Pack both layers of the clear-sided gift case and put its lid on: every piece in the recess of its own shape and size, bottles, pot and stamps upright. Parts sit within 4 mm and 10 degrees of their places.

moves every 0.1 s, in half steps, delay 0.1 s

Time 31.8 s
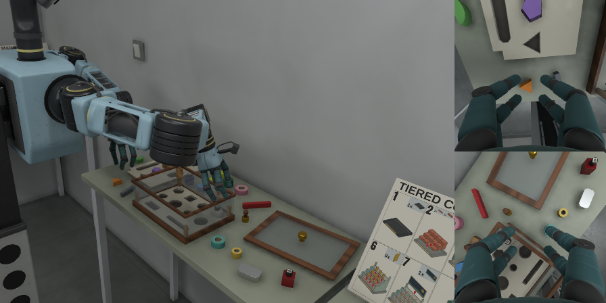C523 R505640498530595494480500402046t519469631i519531631m481531631r481469632e475573427 L413656571501600501564500424029t519523631i519478631m481478631r481522631e359579621

R561518354508534529500 L474526480
R560528355508534529500e434516445 L487518490498496501500
R558538359510532528500 L492510496
R553548369510530525500
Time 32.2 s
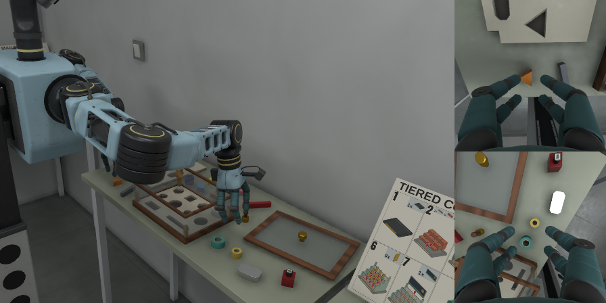C523 R515644474512599496462501408046t519469631i519531631m481531631r481469632e464575416 L410659569500600500567500426029t519523631i519478631m481478631r481522631e359581621

R545560388509526521500
R536564411507520515500
R523562443504512507500
R510552468501506504500
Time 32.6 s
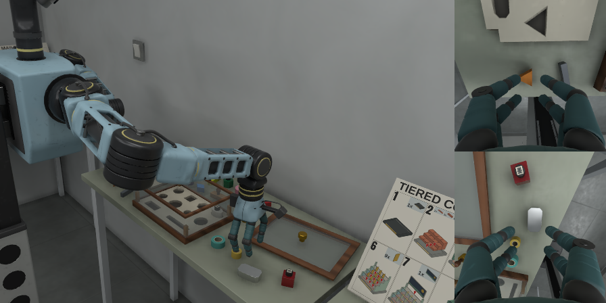C523 R522654458500600500450500413046t519469631i519531631m481531631r481469632e462576415 L410660569500600500567500426029t519523631i519478631m481478631r481522631e359581621

R503536487
R499520496500502500500
hold
R497504500
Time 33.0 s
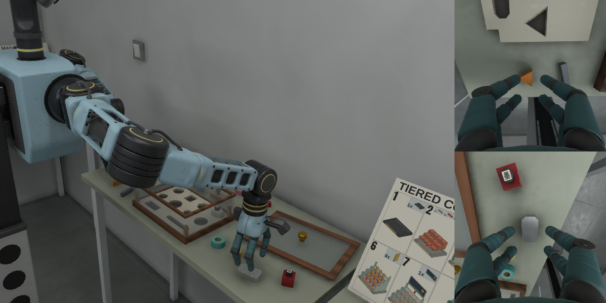C523 R522659456500600500449500414046t519469631i519531631m481531631r481469632e464576416 L410660569500600500567500426029t519523631i519478631m481478631r481522631e359581621

hold
hold
hold
R498508501499500498500 L497512500500498500500
R501520502 L500524500500496500500
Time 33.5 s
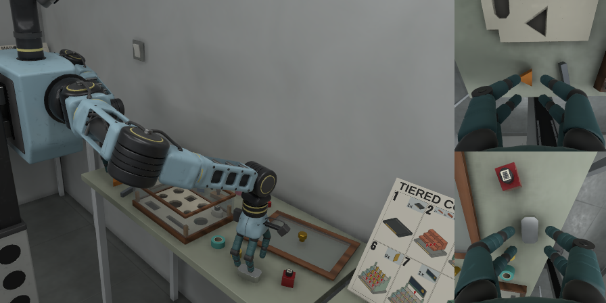C523 R522660456500600500449500414046t519469631i519531631m481531631r481469632e464576416 L410660569500600500567500426029t519523631i519478631m481478631r481522631e359581621

R501532502 L500536500
R500538500 L500540500
R498536501 L497538500
R497532500t500505500i500495500m500495500r500506500 L497534500t500494500i500505500m500505500r500495500
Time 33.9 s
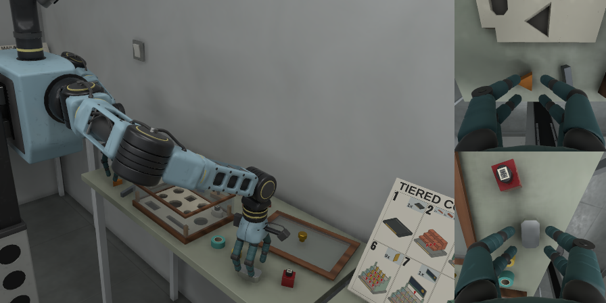C523 R523665456500600500449500414046t519469631i519531631m481531631r481469632e467575418 L410665569500600500569500427029t519523631i519478631m481478631r481522631e360585620

R497524500 L496526501
R497516500t500506500i500494500m500494500r500506500 L497518500t500494500i500505500m500505500r500494500
R497508500t500506500i500494500m500494500r500505500 Lt500494500i500505500m500505500r500494500
Rt500503499i500496499m500495499r500505499 L497504500t500494500i500505500m500505500r500495500
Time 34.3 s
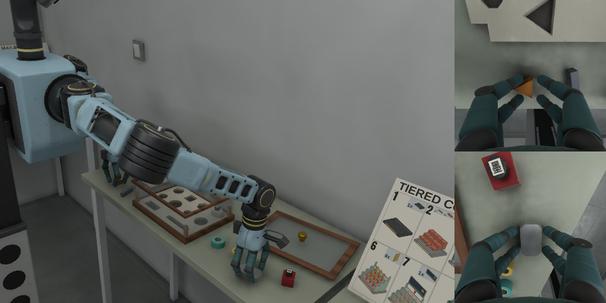C523 R523670456500600500449500414035t519475631i519526631m481526631r481475632e468575420 L410670569500600500568500427018t519517631i519482631m481483631r481517631e361587620

Rt500506498i500491497m500490497r500510497 Lt500494500i500505500m500505500r500494500
Rt500507498i500489497m500489497r500512497 Li500505500m500505500r500495500
Rr500511497 Lt500498499i500503499m500503499r500497499
Ri500491498 Lt500494498i500508497m500507497r500492497
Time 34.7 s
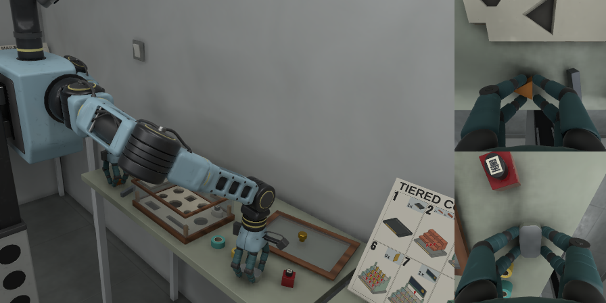C523 R523670456500600500449500414030t519477631i519523631m481523631r481478631e468575420 L410670569500600500569500427006t519510631i519488631m481488631r481511631e360587620

R497494500 Lt500495498i500507497r500493497
R497486500 L497498500t500497499i500505498m500504499r500496498
R497470500 L497494500t500497499i500506498m500504499r500496498
R496454501 L497486500
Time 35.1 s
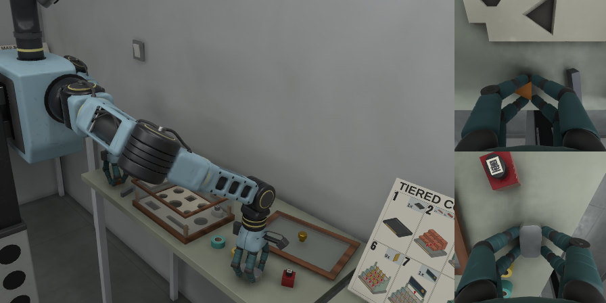C523 R523669456500600500449500414030t519478631i519523631m481523631r481478631e467575419 L410670569500600500569500427003t519508631i519489630m481491630r481509630e360587620

R495436507 L497468500
R491424515500496500500 L497450500
R479418541500490500500e481504487 L497440500
R465420568500480500500 L498444501
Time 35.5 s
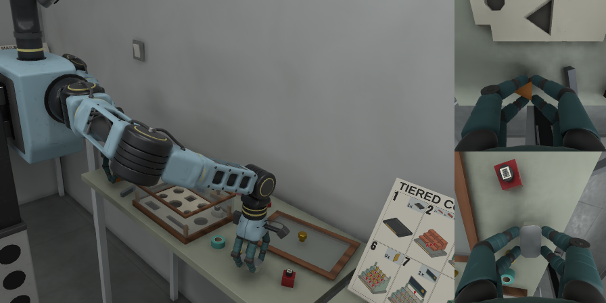C523 R522659458500600500450500414030t519478631i519523631m481523631r481478631e464575416 L410665569500600500569500427003t519508631i519489631m481491630r481509630e359584621

R450428600500472500500 L497458500
R440436619500466500500 L498474501i500505498m500503499r500497499
R434448634498462501500
R431456640501462502500 L498494501
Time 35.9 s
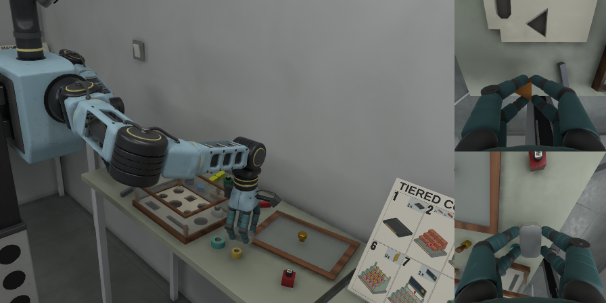C523 R515647473501600500464500407030t519478631i519523631m481523631r481478631e466575418 L410658569500600500569500427003t519508631i519489631m481491630r481509630e359581621

R429464644501460502500
R426470643501460502500
R426474643501460502500
R425480645501460502500e572478604 Le500502500
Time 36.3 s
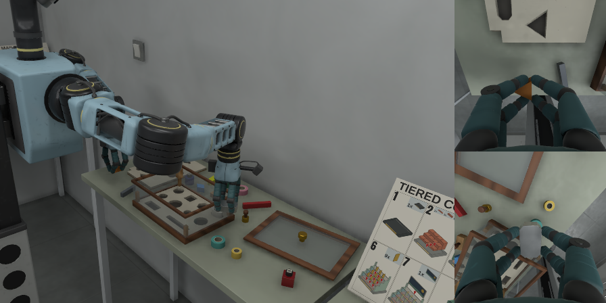C523 R504641497501600499485500401030t519478631i519523631m481523631r481478631e477572429 L410657569500600500569500427003t519508631i519489631m481491630r481509630e359581621

R426482646501458502500
R426484646501458502500
R426488646501460502500
R426490646501460502500
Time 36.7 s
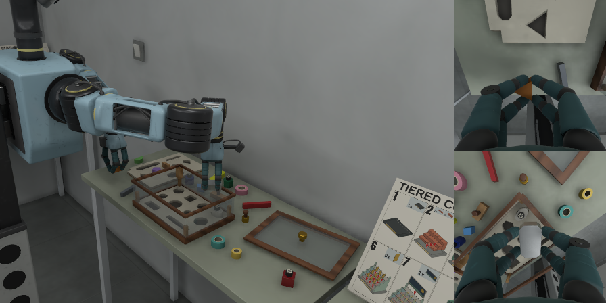C523 R493638520501600499509499400030t519478631i519523631m481523631r481478631e487568449 L410657569500600500569500427003t519508631i519489631m481491630r481509630e359581621

R424494647501460502500
R424498647501458502500e515490654
R426500649503458500500e499492659
R424504647503458500500
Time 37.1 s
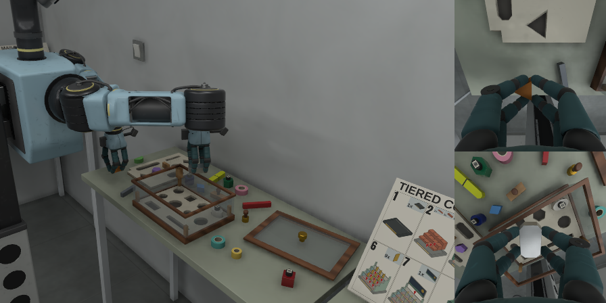C523 R481637545500600499531499405030t519478631i519523631m481523631r481478631e491566474 L410657569500600500568500427003t519508631i519489631m481491630r481509630e359581621

R426508646503460500500
R426512646503460500500
R426518646503460500500
R428530639503460500500
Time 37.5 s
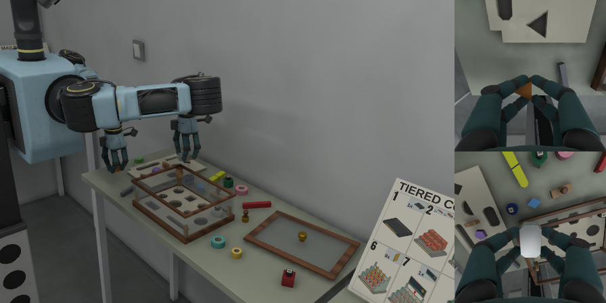C523 R470639569500600499552499415030t519478631i519523631m481523631r481478631e485568499 L410657569500600500569500427003t519508631i519489631m481491630r481509630e359581621

R437556619503466500500
R451582592503474500500
R470600555503484500500
R485604525
